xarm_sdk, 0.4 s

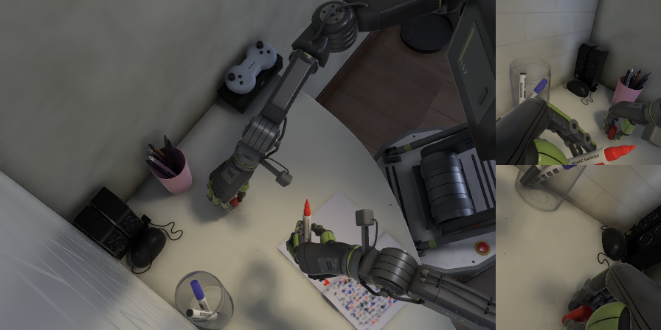R 628 106 26, 0 -1 -100, 86 50 -1, 8, tips 18 40 125, 22 64 127, 3 63 126, -12 73 122, -27 75 110. L 486 253 190, 12 -71 -70, -98 -19 2, 10, tips 12 -28 125, 28 -51 125, 9 -56 125, -10 -38 58, -21 -41 53. Camera 531 564 1259, 4 -40 -91, -99 12 -10
right.set_servo_cartesian([627.7, 106.4, 26.1, -179.5, 0.7, 120.2])
right.set_gripper_position(73)
right.move_thumb(17.9, 40.2, 124.6)
right.move_index(21.8, 64.2, 127.0)
right.move_middle(3.4, 62.7, 126.4)
right.move_ring(-12.5, 73.3, 121.8)
right.move_little(-27.2, 74.7, 109.5)
left.set_servo_cartesian([486.4, 252.9, 189.6, 178.3, -45.9, -77.7])
left.set_gripper_position(87)
left.move_thumb(12.1, -28.4, 125.0)
left.move_index(28.2, -50.7, 125.4)
left.move_middle(8.6, -55.7, 124.9)
left.move_ring(-9.6, -37.8, 58.3)
left.move_little(-21.5, -40.6, 52.7)

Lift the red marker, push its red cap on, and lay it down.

right.set_servo_cartesian([627.4, 105.8, 30.8, -179.4, 0.7, 120.2])
right.set_gripper_position(0)
right.move_thumb(13.9, 56.2, 118.6)
right.move_index(20.8, 55.2, 125.0)
right.move_middle(4.1, 55.3, 123.6)
left.set_servo_cartesian([486.6, 252.9, 189.5, 178.3, -45.9, -77.7])
left.set_gripper_position(0)
left.move_thumb(18.3, -62.5, 111.8)
left.move_index(18.9, -35.2, 118.0)
left.move_middle(4.7, -39.1, 115.7)
left.move_ring(-9.7, -37.7, 58.2)
left.move_little(-21.0, -40.3, 53.3)
